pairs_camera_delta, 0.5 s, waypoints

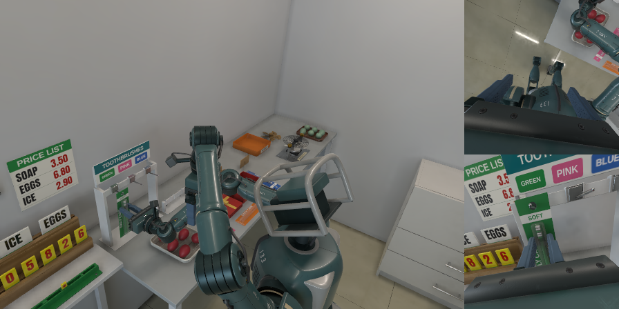R -410 208 1254, -84 -35 42, 54 -39 75, 23. L -79 142 875, -7 86 50, 39 -44 81, 110. Base. Camera 1040, 8 -86 -50

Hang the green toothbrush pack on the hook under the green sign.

R: position x=-9 y=+1 z=+7 rotation rx=+0.0 ry=-0.1 rz=+0.0 grip=-3 | L: position x=+0 y=+0 z=+0 | base forward=+0 left=+0 turn_left=+0.0
